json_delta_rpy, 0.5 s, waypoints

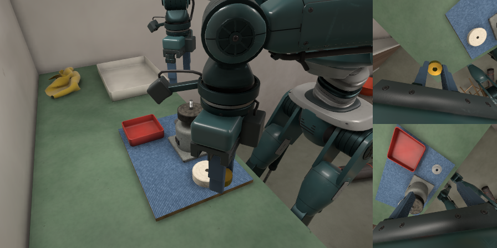R 435 -145 190, -1 0 -100, -70 -71 1, 98. L 551 276 217, 0 -1 -100, -78 -63 1, 29. Base. Camera 703 500 489, -33 -76 -56, -91 42 -3

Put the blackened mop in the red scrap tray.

{"right": {"position": {"x": 17.0, "y": 101.1, "z": 11.9}, "rotation": {"roll": 0.3, "pitch": 0.1, "yaw": 0.0}}, "left": {"position": {"x": 0.4, "y": 0.3, "z": 0.4}, "grip": 0.01}, "base": {"forward": 0.0, "left": -0.2, "turn_left": 0.0}}
